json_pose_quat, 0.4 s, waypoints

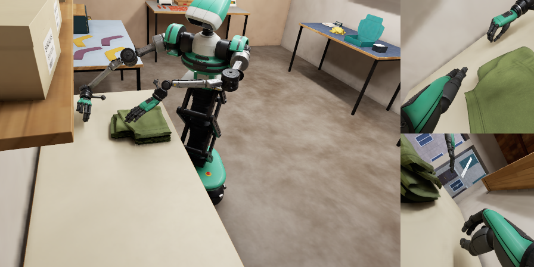R 598 -488 851, 67 23 -71, 49 58 65, 13, tips 15 33 124, 23 61 126, 7 61 125, -10 40 66, -21 39 60. L 550 -137 927, 3 -2 -100, -75 66 -4, 29, tips 55 -104 75, 27 -143 97, 4 -153 102, -17 -144 98, -40 -122 85. Base. Camera 1709 512 1748, -80 -23 -56, -34 94 9
{"right": {"position": [0.598, -0.488, 0.851], "rotation": [0.281, 0.375, 0.844, 0.259], "gripper": 0.013, "thumb": [0.015, 0.033, 0.124], "index": [0.023, 0.061, 0.126], "middle": [0.007, 0.061, 0.125], "ring": [-0.010, 0.040, 0.066], "little": [-0.021, 0.039, 0.060]}, "left": {"position": [0.550, -0.137, 0.927], "rotation": [0.011, -0.413, 0.911, -0.015], "gripper": 0.029, "thumb": [0.055, -0.104, 0.075], "index": [0.027, -0.143, 0.097], "middle": [0.004, -0.153, 0.102], "ring": [-0.017, -0.144, 0.098], "little": [-0.040, -0.122, 0.085]}, "base": [0.000, 0.000, 0.000]}

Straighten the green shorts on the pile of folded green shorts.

{"right": {"thumb": [0.015, 0.032, 0.124], "index": [0.023, 0.060, 0.126], "ring": [-0.010, 0.040, 0.067], "little": [-0.021, 0.039, 0.059]}, "left": {"position": [0.468, -0.250, 0.878], "rotation": [0.059, -0.336, 0.927, -0.155], "gripper": 0.030, "thumb": [0.055, -0.104, 0.074], "ring": [-0.018, -0.144, 0.098], "little": [-0.039, -0.122, 0.085]}}
